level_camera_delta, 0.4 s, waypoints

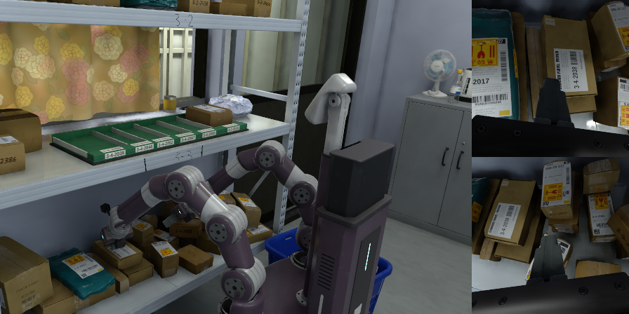R -205 771 1504, -66 72 22, 41 10 91, 0. L -370 794 1356, -28 77 57, 84 -9 54, 0. Base. Camera 956, 2 31 95, 100 -7 0

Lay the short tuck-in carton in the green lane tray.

R405549482486526498500 L470526524499486501501 B500500500
